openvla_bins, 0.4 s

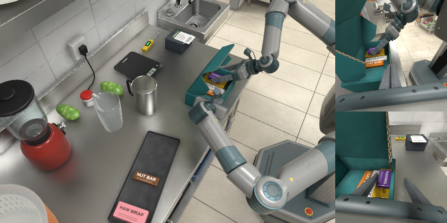R 255 -183 1315, -72 10 68, 52 -58 63, 95. L 233 -45 1163, 44 -21 87, 85 41 -33, 3. Base. Camera 968, -1 -61 -79

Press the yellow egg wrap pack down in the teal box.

127 129 127 128 128 128 190 128 128 128 128 128 128 8 128 128 128
